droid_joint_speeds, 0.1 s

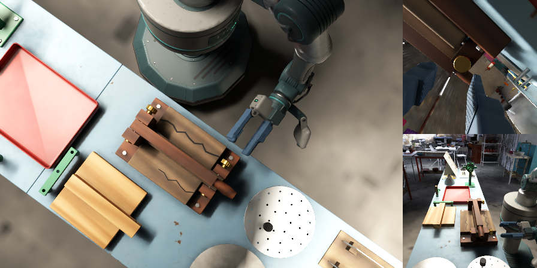R joints 2 48 126 -101 89 150, 479 -256 81, 17 -99 1, 90 15 -41, 45. Torso joints 79. Base. Camera 437 -390 1314, -6 6 -100, 71 71 0

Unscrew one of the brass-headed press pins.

[0.23, 0.04, -0.14, -0.19, -0.04, 0.70, 0.50, 0.000, 0.000, 0.000, 0.00]
